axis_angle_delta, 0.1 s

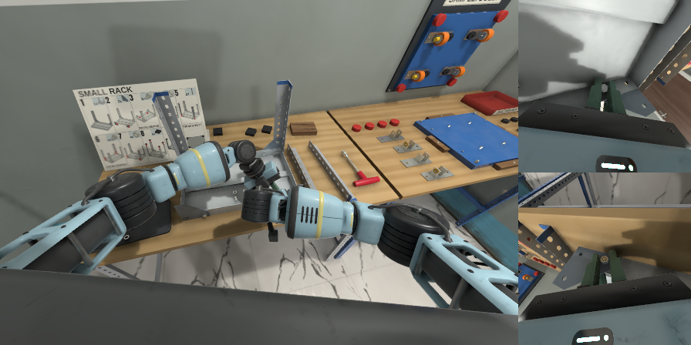R 492 -33 23, 54 -31 -78, -25 83 -50, 18. L 523 -26 23, -16 -58 -80, 24 -81 54, 12. Base. Head 5 49. Camera 142 7 576, 66 5 -75, 8 -100 0

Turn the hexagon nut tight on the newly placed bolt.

right position: 0.2 -0.2 -0.1; rotation: 0.96 0.29 -0.01 14.9; gripper: 1.8
left position: -0.3 -0.2 -0.1; rotation: -0.22 0.62 -0.75 0.7; gripper: 0.2
base: 0.0 0.0 0.0
head: 0.1 0.0
